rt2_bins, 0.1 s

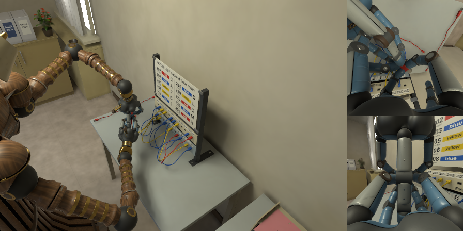R 630 242 1025, 44 84 31, 73 -13 -67, 5, tips 0 -12 178, 11 0 178, 0 13 177, -13 1 177. L 644 270 1028, 14 27 -95, -88 47 0, 9, tips 0 14 162, 116 0 177, -1 -15 161, -116 0 177. Base. Camera 374 -921 2049, 33 68 -65, 91 -42 2

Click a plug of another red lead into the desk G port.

0 128 128 128 128 128 128 255 128 129 127 127 128 127 128 127 127 130 128 127 128 127 128 117 135 129 255 128 128 128 128 128 128 128 128 128 128 128 128 128 128 128
